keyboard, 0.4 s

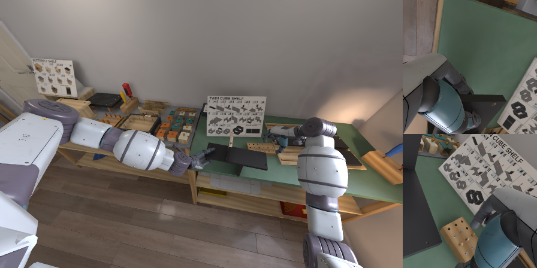R 402 591 499, -2 100 2, -46 -2 89, 47, tips 22 11 153, 22 103 153, 9 54 93. L 63 634 481, 79 0 61, 0 -100 0, 10, tips 22 -38 154, 30 -69 153, 6 -69 154. Base. Camera 754, 0 71 71, 100 0 0

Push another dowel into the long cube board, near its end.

R> d39 f48 w43 q10 x20 thumb 2 11 -16 index 3 -13 -14 L> x10
